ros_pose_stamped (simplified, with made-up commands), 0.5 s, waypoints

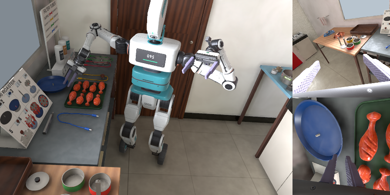R 299 -554 892, 41 -36 -84, -7 91 -42, 25. L 352 305 1228, 87 -31 -38, -40 -89 -19, 128. Base. Camera 1459 307 1793, -80 -18 -58, -29 95 10
right_pose: {position: {x: 0.2994, y: -0.5538, z: 0.8922}, orientation: {x: -0.076, y: 0.956, z: -0.202, w: 0.198}}
right_gripper: {position: 0.0246}
left_pose: {position: {x: 0.3521, y: 0.3046, z: 1.2282}, orientation: {x: 0.800, y: -0.227, z: 0.554, w: 0.037}}
left_gripper: {position: 0.1280}
base: {forward: 0.0000, left: 0.0000, turn_left: 0.000}

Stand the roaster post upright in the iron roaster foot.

right_pose: {position: {x: 0.4952, y: -0.5037, z: 0.9164}, orientation: {x: -0.132, y: 0.941, z: -0.040, w: 0.308}}
right_gripper: {position: 0.0360}
left_pose: {position: {x: 0.3524, y: 0.3045, z: 1.2281}, orientation: {x: 0.800, y: -0.227, z: 0.554, w: 0.037}}
